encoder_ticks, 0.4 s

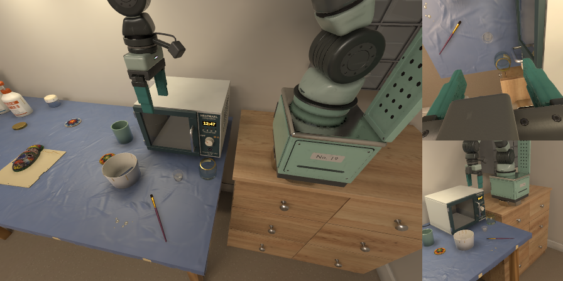R joints -13 28 3 103 -2 49 17, 456 98 320, 0 0 -100, 0 -100 0, 83. Camera 224 492 556, 15 -73 -67, -98 -19 -1
1896,2364,2083,3219,2026,2609,2244,83

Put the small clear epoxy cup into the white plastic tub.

1879,2441,2077,3291,2020,2461,2264,69
